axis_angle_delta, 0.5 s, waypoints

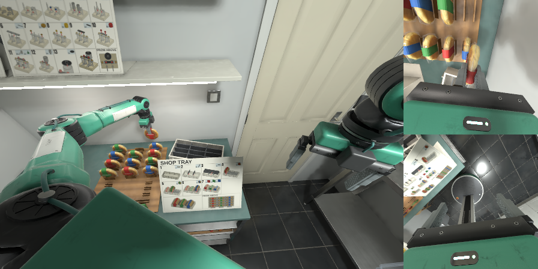R 404 -131 524, 0 0 -100, 0 -100 0, 110. L 591 645 202, 0 0 -100, 91 42 0, 17. Base. Head 26 43. Camera 130 39 808, 65 32 -68, 44 -90 0

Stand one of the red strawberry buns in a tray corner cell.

right position: -0.1 0.0 0.0; rotation: 0.76 0.61 0.22 0.1
left position: 10.6 -15.2 -2.3; rotation: 0.01 0.00 -1.00 8.6; gripper: 1.5
base: 0.0 0.0 0.0
head: -0.1 0.0
